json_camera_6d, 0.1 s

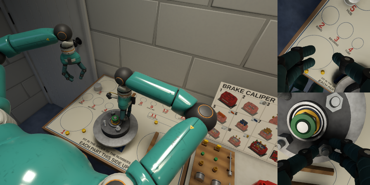R -64 115 729, -4 74 67, 21 -65 73, 13, tips 0 -15 145, 12 16 147, -12 15 146. L -331 -81 806, -4 74 67, 97 -13 20, 27, tips 0 23 145, 12 -21 146, -12 -22 146. Base. Camera 710, 5 -74 -67
{"right": {"position": [-0.064, 0.115, 0.729], "rotation": [-0.977, -0.170, 0.132, 0.212, -0.647, 0.733], "gripper": 0.013, "thumb": [0.000, -0.015, 0.145], "index": [0.012, 0.016, 0.147], "middle": [-0.012, 0.015, 0.146]}, "left": {"position": [-0.331, -0.081, 0.806], "rotation": [-0.232, -0.663, 0.712, 0.972, -0.125, 0.200], "gripper": 0.027, "thumb": [0.000, 0.023, 0.145], "index": [0.012, -0.021, 0.146], "middle": [-0.012, -0.022, 0.146]}, "base": [0.000, 0.000, 0.000]}

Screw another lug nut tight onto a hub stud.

{"right": {"position": [-0.066, 0.113, 0.729], "rotation": [-0.779, -0.442, 0.444, 0.625, -0.506, 0.594], "gripper": 0.000, "thumb": [0.000, -0.008, 0.142], "index": [0.012, 0.008, 0.144], "middle": [-0.012, 0.010, 0.144]}, "left": {"position": [-0.331, -0.081, 0.806], "rotation": [-0.233, -0.663, 0.712, 0.972, -0.126, 0.200], "gripper": 0.027, "thumb": [0.000, 0.023, 0.145], "index": [0.012, -0.021, 0.146], "middle": [-0.012, -0.021, 0.147]}, "base": [0.000, 0.000, 0.000]}
